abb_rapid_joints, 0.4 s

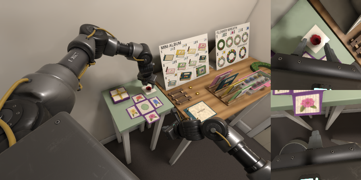R joints 53 3 -75 83 -56 -32 -113, 475 132 -6, 14 54 -83, 97 -25 0, 0. L joints 90 38 -115 80 -53 -12 -38, 652 364 54, 34 6 -94, 18 -98 0, 56. Torso joints 727. Base. Head 38 46. Camera 113 50 644, 55 43 -72, 62 -79 0
T_ROB_R: MoveAbsJ [53.0,3.5,-75.1,83.0,-55.9,-31.5,-113.0], vmax, fine, tool0;
T_ROB_R: g_MoveTo 0.0;
T_ROB_L: MoveAbsJ [90.0,38.3,-115.1,80.2,-52.9,-12.2,-37.9], vmax, fine, tool0;
T_ROB_L: g_MoveTo 55.6;
Set_torso [727.0];
Set_base [0.0,0.0,0.0];
Set_head [38.2,45.9];

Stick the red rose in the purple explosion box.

T_ROB_L: MoveAbsJ [86.4,36.4,-115.4,75.3,-49.5,-12.1,-40.2], vmax, fine, tool0;
Set_base [0.1,0.0,0.0];
